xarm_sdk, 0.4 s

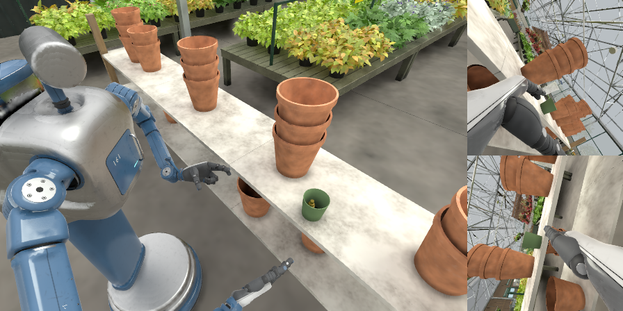R 665 -136 939, -5 96 29, 95 14 -30, 40, tips 79 147 106, 38 200 143, 6 218 145, -25 206 138, -57 175 121. L 447 166 1008, 67 -70 24, -72 -69 1, 136, tips 22 16 175, 34 -149 177, 9 -149 178, -14 -57 94, -30 -55 85. Camera 640 -580 1863, -9 73 -68, 99 10 -3
right.set_servo_cartesian([665.2, -135.6, 939.2, -45.9, -65.7, -38.5])
right.set_gripper_position(251)
right.move_thumb(78.8, 147.4, 105.6)
right.move_index(37.6, 199.6, 142.9)
right.move_middle(6.2, 218.1, 145.0)
right.move_ring(-24.8, 205.6, 138.0)
right.move_little(-56.5, 174.7, 121.1)
left.set_servo_cartesian([446.9, 165.8, 1008.1, 1.7, -76.3, 132.0])
left.set_gripper_position(850)
left.move_thumb(21.5, 15.9, 175.2)
left.move_index(33.8, -148.6, 177.0)
left.move_middle(9.0, -149.0, 178.1)
left.move_ring(-14.1, -56.9, 93.6)
left.move_little(-30.4, -55.1, 84.9)

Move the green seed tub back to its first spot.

right.set_servo_cartesian([665.0, -135.9, 939.4, -45.9, -65.7, -38.5])
right.move_thumb(78.9, 147.3, 105.7)
right.move_index(38.0, 203.3, 137.4)
right.move_ring(-24.9, 205.7, 137.9)
right.move_little(-56.6, 174.1, 121.4)
left.set_servo_cartesian([492.1, 147.7, 1007.3, -66.7, -73.7, 190.6])
left.move_thumb(21.3, 16.0, 175.5)
left.move_index(34.0, -148.8, 177.2)
left.move_middle(9.1, -149.2, 178.3)
left.move_ring(-14.2, -57.0, 93.3)
left.move_little(-29.3, -55.0, 84.6)
